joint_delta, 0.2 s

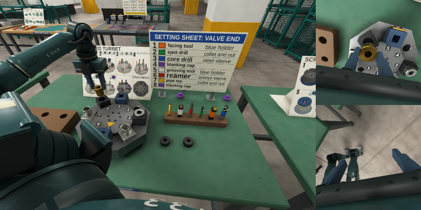R joints 121 82 -106 119 101 -101 37, 352 -370 224, 0 0 -100, 0 -100 0, 110. L joints 122 101 -106 98 -94 106 32, 308 569 193, 0 1 -100, 56 -83 -1, 40. Torso joints 389. Base. Head 40 40. Camera 94 55 507, 58 49 -65, 64 -77 0

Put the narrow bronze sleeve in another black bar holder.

L496502498501499493500460 B500500500 E499500
